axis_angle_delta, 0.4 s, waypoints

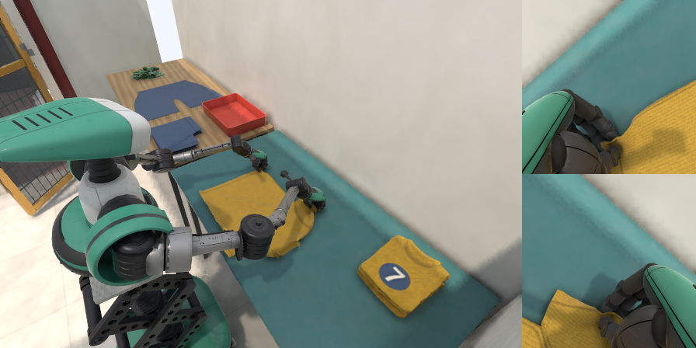R 699 -114 814, 0 0 -100, 100 -1 0, 0, tips 16 47 120, 20 60 125, 4 57 123, -12 55 121, -28 58 109. L 649 213 814, 0 -1 -100, -100 -1 0, 0, tips 16 -44 121, 20 -59 124, 5 -59 124, -12 -57 121, -28 -59 109. Base. Camera 96 -683 1717, 40 64 -66, 84 -54 -2

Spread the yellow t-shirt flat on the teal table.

right position: -0.1 -0.2 -0.4; rotation: -0.39 0.62 0.68 0.7; thumb: 0.3 2.2 -1.2; index: 0.0 -2.0 -0.8; middle: 0.0 -0.7 -0.2; ring: 0.0 -0.2 0.0; little: 0.0 -0.1 0.0
left position: -0.2 0.1 -0.4; rotation: 0.35 0.93 0.10 0.4; gripper: 0.0; thumb: 0.3 -2.5 -1.3; index: 0.0 1.7 -0.7; middle: 0.0 0.8 -0.3; ring: 0.0 0.2 0.0; little: 0.0 0.2 0.0
base: 0.0 -0.1 0.0
